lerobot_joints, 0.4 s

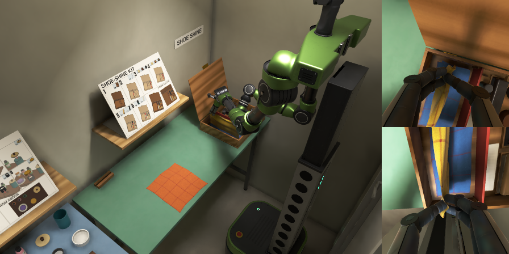R joints -4 -9 108 43 -94 98, 409 -118 971, 2 5 -100, 1 -100 -5, 0, tips 0 -5 141, 12 6 144, -12 6 144. L joints -33 23 68 18 -53 124, 605 -113 973, 30 11 -95, 23 -97 -5, 0, tips 0 5 141, 12 -5 144, -12 -6 144. Torso joints 808. Base. Camera -289 1229 2240, 47 -59 -66, -78 -63 0
{"right_j1.pos": -4.0, "right_j2.pos": -8.9, "right_j3.pos": 108.2, "right_j4.pos": 42.8, "right_j5.pos": -93.6, "right_j6.pos": 97.7, "right_grip.pos": 0, "right_thumb_x.pos": 0.0, "right_thumb_y.pos": -5.3, "right_thumb_z.pos": 141.4, "right_index_x.pos": 11.5, "right_index_y.pos": 6.1, "right_index_z.pos": 144.3, "right_middle_x.pos": -11.5, "right_middle_y.pos": 6.2, "right_middle_z.pos": 143.6, "left_j1.pos": -33.4, "left_j2.pos": 23.5, "left_j3.pos": 67.5, "left_j4.pos": 17.7, "left_j5.pos": -53.4, "left_j6.pos": 123.5, "left_grip.pos": 0, "left_thumb_x.pos": 0.0, "left_thumb_y.pos": 5.0, "left_thumb_z.pos": 141.5, "left_index_x.pos": 11.5, "left_index_y.pos": -5.5, "left_index_z.pos": 144.1, "left_middle_x.pos": -11.5, "left_middle_y.pos": -6.0, "left_middle_z.pos": 143.8, "t1.pos": 808.0, "forward.pos": 0.0, "left.pos": 0.0, "turn_left.pos": 0.0}

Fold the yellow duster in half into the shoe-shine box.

{"right_j1.pos": -11.7, "right_j2.pos": -8.2, "right_j3.pos": 113.0, "right_j4.pos": 38.5, "right_j5.pos": -93.1, "right_j6.pos": 106.3, "right_grip.pos": 0, "right_thumb_x.pos": 0.0, "right_thumb_y.pos": 11.0, "right_thumb_z.pos": 131.9, "right_index_x.pos": 11.5, "right_index_y.pos": -7.6, "right_index_z.pos": 137.6, "right_middle_x.pos": -11.5, "right_middle_y.pos": -7.3, "right_middle_z.pos": 137.1, "left_j1.pos": -29.3, "left_j2.pos": 19.3, "left_j3.pos": 78.0, "left_j4.pos": 20.7, "left_j5.pos": -58.2, "left_j6.pos": 123.4, "left_grip.pos": 0, "left_thumb_x.pos": 0.0, "left_thumb_y.pos": -12.0, "left_thumb_z.pos": 132.5, "left_index_x.pos": 11.5, "left_index_y.pos": 7.8, "left_index_z.pos": 137.7, "left_middle_x.pos": -11.5, "left_middle_y.pos": 7.8, "left_middle_z.pos": 137.0, "t1.pos": 808.0, "forward.pos": 0.0, "left.pos": 0.0, "turn_left.pos": 0.0}
